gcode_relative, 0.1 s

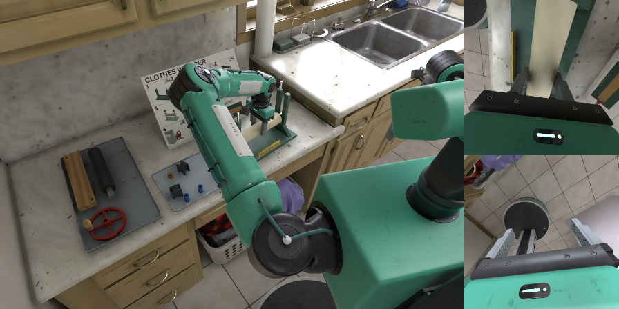R 363 -252 279, 0 0 -100, 0 -100 0, 110. L 674 109 90, 0 0 -100, 88 47 0, 47. Base. Camera -145 378 856, 67 -13 -73, -20 -98 0

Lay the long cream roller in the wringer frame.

T1 G91 G1 X0.3 Y-0.1 Z-0.1
T2 G91 G1 X0.0 Y0.0 Z0.0 A0.0 B0.0 C0.0 S37.6
